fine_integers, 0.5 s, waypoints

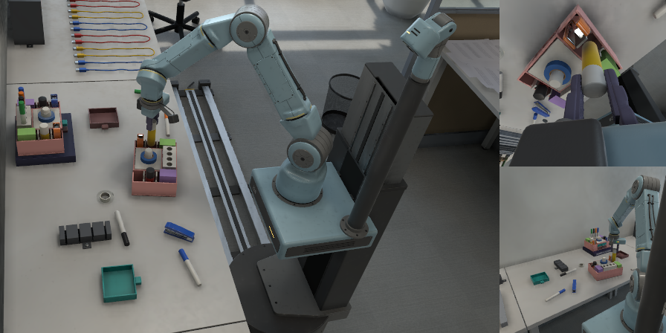R 496 -245 154, 0 -1 -100, -65 -76 1, 25. Base. Camera 774 1123 1313, -32 -67 -67, -94 28 16
49558,-24538,15415,29342,-10903,21,2460,0,0,0

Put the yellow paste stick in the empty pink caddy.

49578,-24492,9741,29341,-10907,20,0,3,-11,0
